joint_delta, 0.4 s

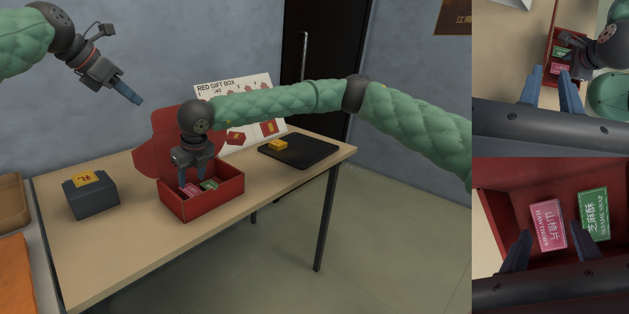R joints 98 26 -92 103 -97 86 -104, 780 37 80, 26 1 -97, 3 -100 0, 53. L joints 113 43 -94 86 134 -72 -45, 849 131 321, 1 -65 -76, -100 -2 0, 23. Torso joints 448. Base. Camera 197 341 485, 69 -56 -46, -63 -77 -2

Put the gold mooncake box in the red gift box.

R531583515538536519452500 L500499500499500500500500 B500500500
